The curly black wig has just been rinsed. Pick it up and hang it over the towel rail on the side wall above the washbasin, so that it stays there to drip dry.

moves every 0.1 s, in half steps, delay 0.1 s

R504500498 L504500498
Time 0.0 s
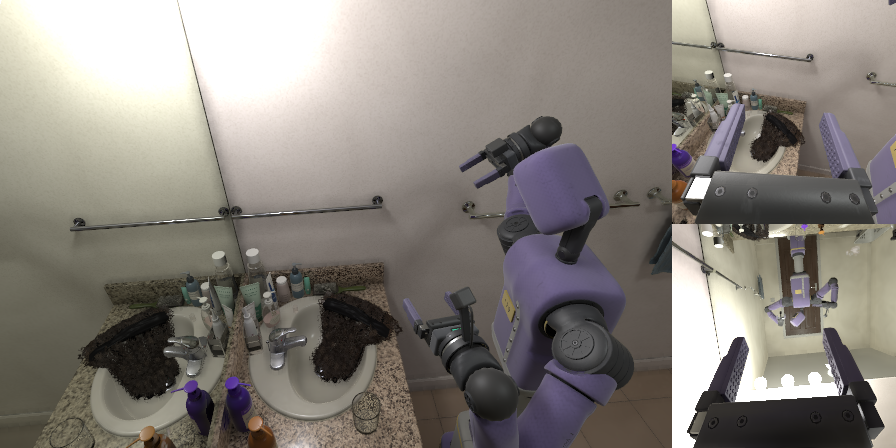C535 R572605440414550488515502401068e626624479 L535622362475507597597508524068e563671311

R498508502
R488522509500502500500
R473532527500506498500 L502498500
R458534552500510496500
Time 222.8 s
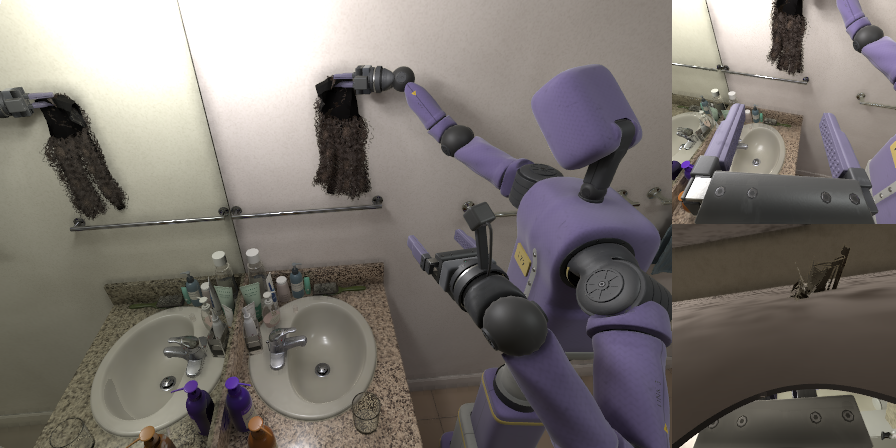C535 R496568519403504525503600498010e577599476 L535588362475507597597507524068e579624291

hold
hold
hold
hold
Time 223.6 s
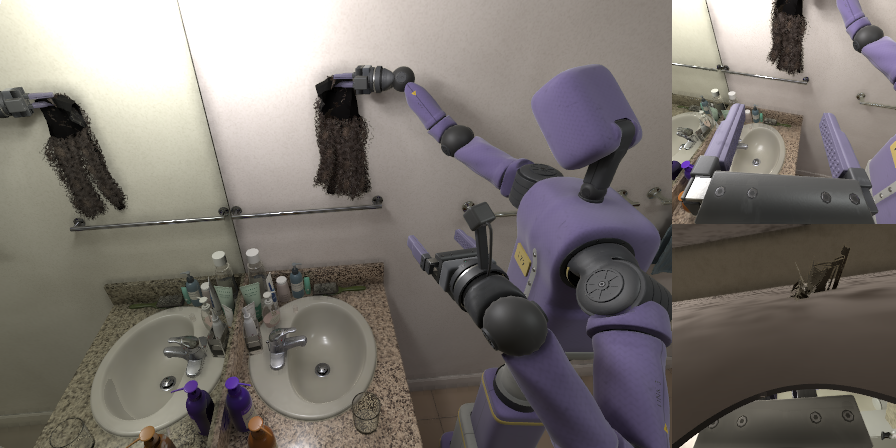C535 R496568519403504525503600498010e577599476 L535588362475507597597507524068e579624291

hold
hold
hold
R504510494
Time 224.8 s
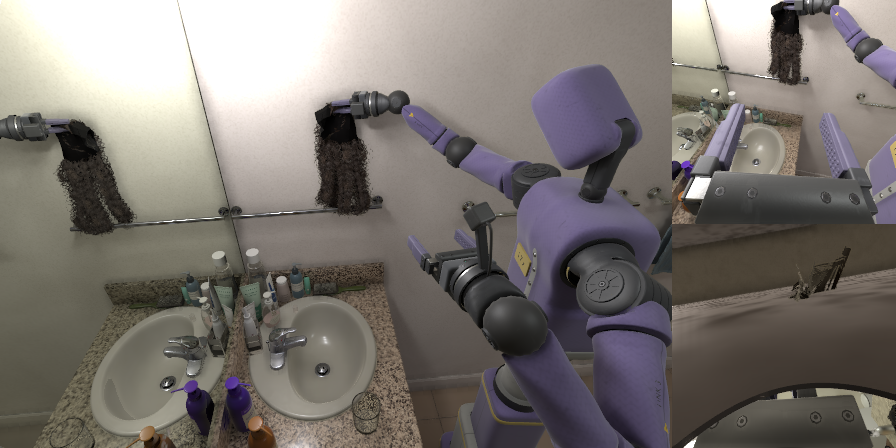C535 R494588519404512526512599497010e582608479 L535588362475507597597507524068e579624291

R504574498495502486500
R504574498493504486500
R504574496493504488500
R506574496493504488500
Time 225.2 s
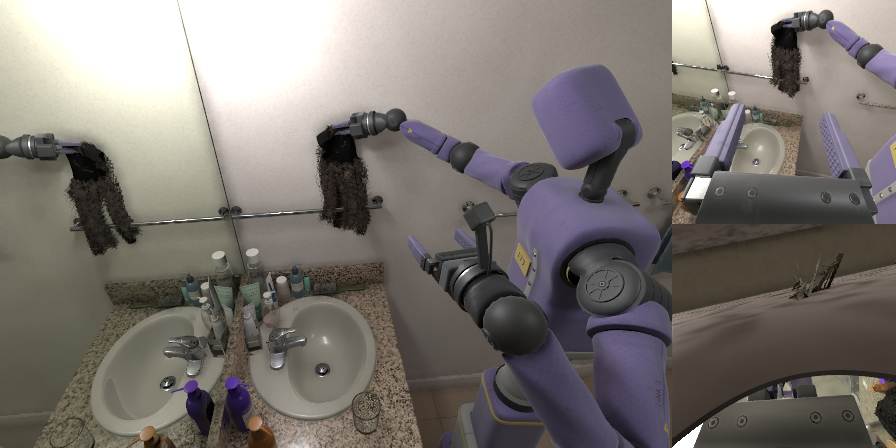C535 R494606519406522527521598492010e585613481 L535588362475507597597507524068e579624291

R506574496493506488500
R506574496493506488500
R506574498493506488500
R506572498494506490500
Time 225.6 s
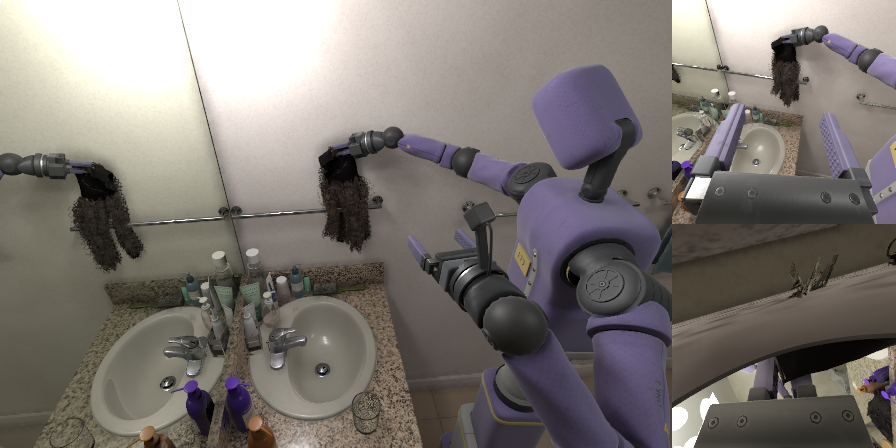C535 R494623520410531530528595486010e587616481 L535588362475507597597507524068e579624291

R506572496494506490500
R506574496493506488500
R504574496491508488500
R506572498491508488500
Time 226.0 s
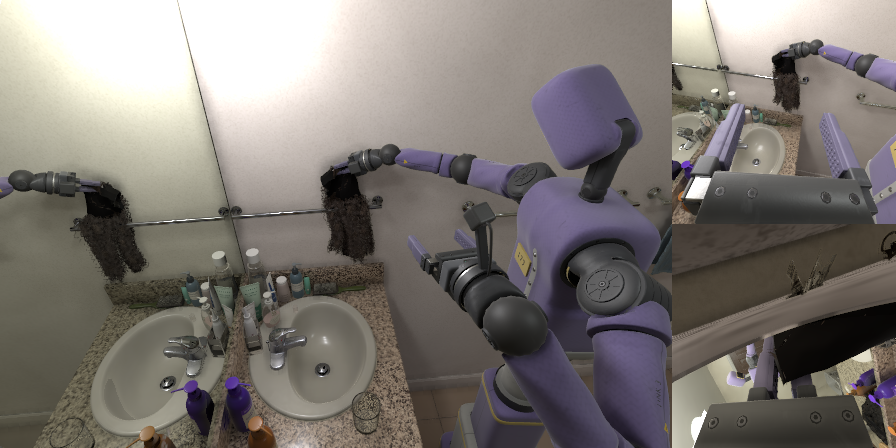C535 R494640520414540532535592480010e587621479 L535588362475507597597507524068e579624291

R506568496494506490500
R506554496496504492500
R506538496496504494500
R506520496498502496500
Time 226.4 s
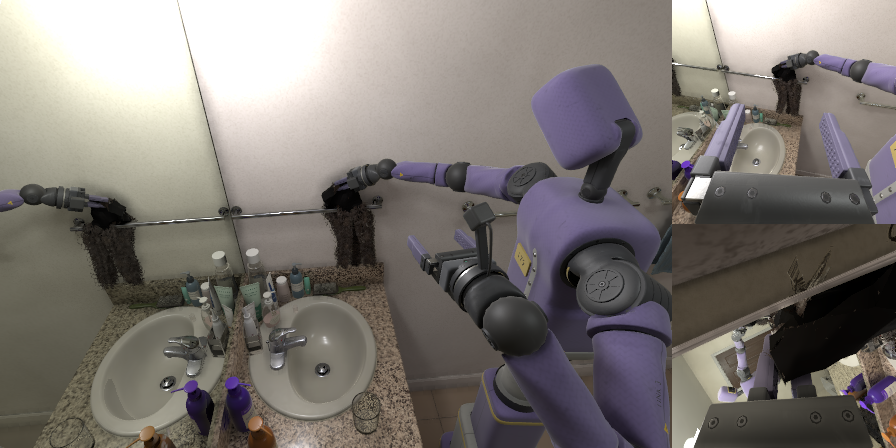C535 R495654520418547533540588474010e583625477 L535588362475507597597507524068e579624291

hold
hold
hold
R504496496
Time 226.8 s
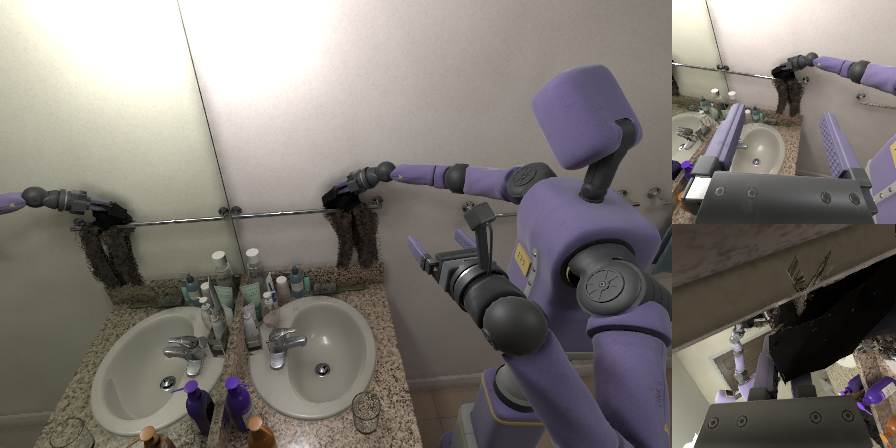C535 R495656520419548533541587474010e582626476 L535588362475507597597507524068e579624291

hold
hold
hold
hold
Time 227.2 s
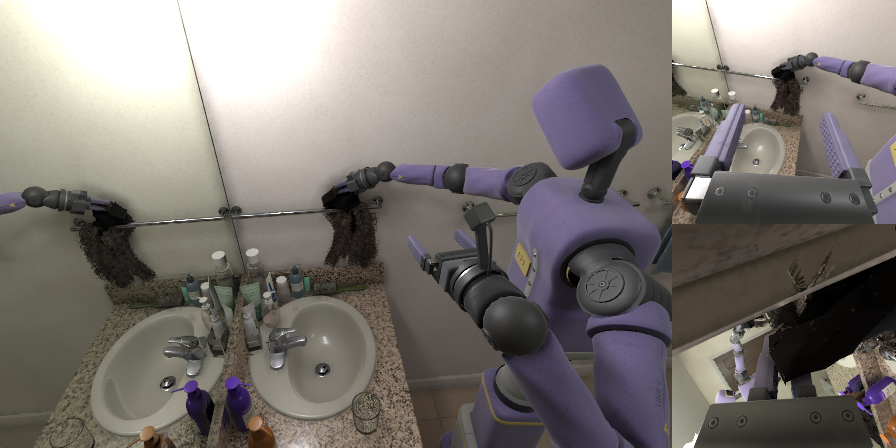C535 R495655520419548533541587474010e582626476 L535588362475507597597507524068e579624291

hold
hold
hold
hold
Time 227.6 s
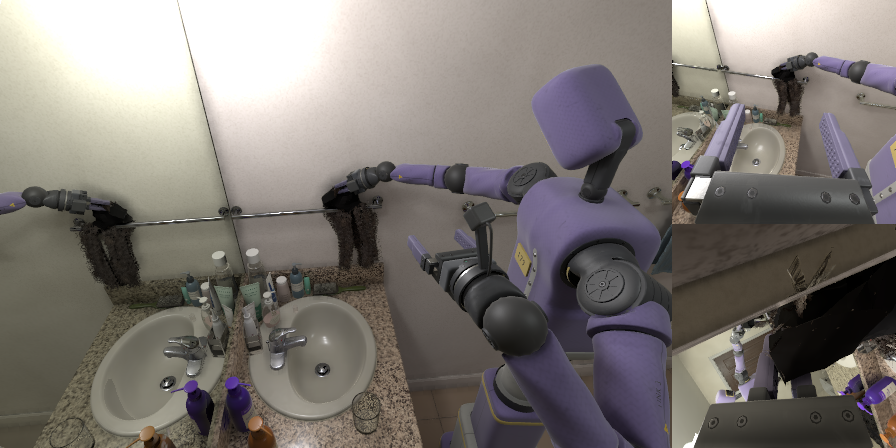C535 R495655520419548533541587474010e582626476 L535588362475507597597507524068e579624291

hold
hold
hold
hold
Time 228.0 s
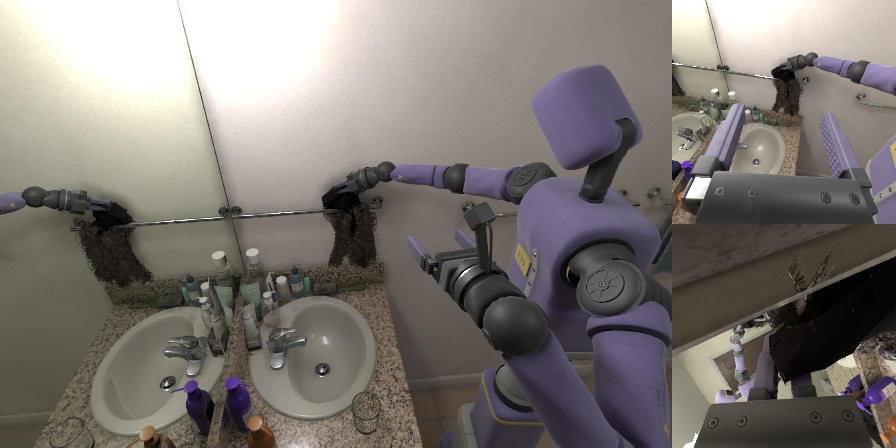C535 R495655520419548533541588474010e582626476 L535588362475507597597507524068e579624291

hold
hold
hold
hold
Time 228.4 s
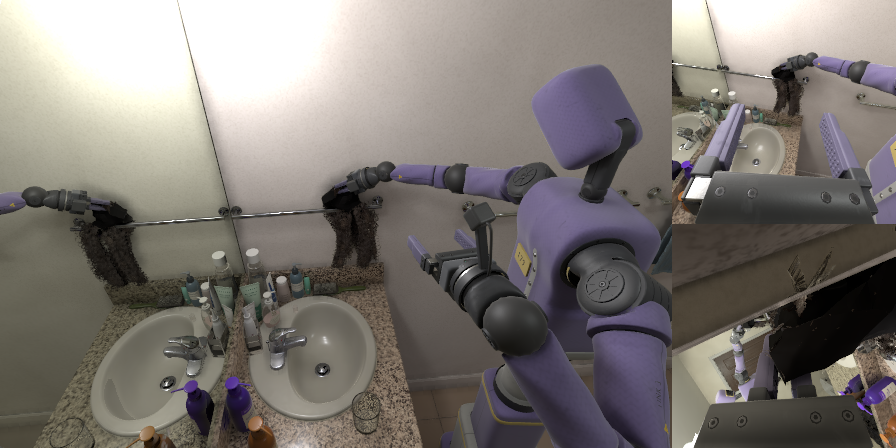C535 R495655520419548533541588474010e582626476 L535588362475507597597507524068e579624291

hold
hold
hold
hold
